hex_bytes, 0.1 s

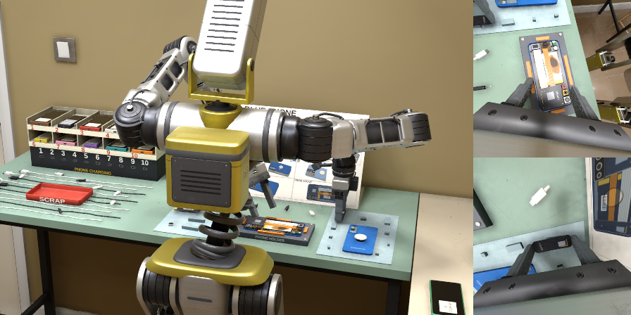R 321 849 1871, 0 100 0, 28 0 96, 73. L 85 803 1786, 39 86 -33, -64 0 -77, 72. Base. Camera 871, 0 34 94, 100 -1 0

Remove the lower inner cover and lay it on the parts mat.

8027FE8048008008003DF80080080080080080057A800800800
